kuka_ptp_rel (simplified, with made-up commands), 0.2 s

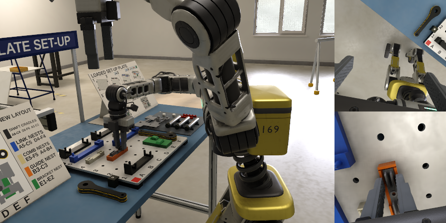R joints 77 49 -78 110 -97 95 -7, 417 -198 915, 0 0 -100, -92 40 0, 19. L joints -14 147 52 80 -34 114 -143, 334 226 1313, 0 0 -100, 0 -100 0, 110. Torso joints 390. Base. Camera 150 864 1403, 7 -95 -31, -100 -6 -4

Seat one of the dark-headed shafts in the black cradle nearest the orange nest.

R: PTP_REL {A1 0.88, A2 0.31, A3 0.68, A4 0.57, A5 1.09, A6 1.07, A7 0.27}
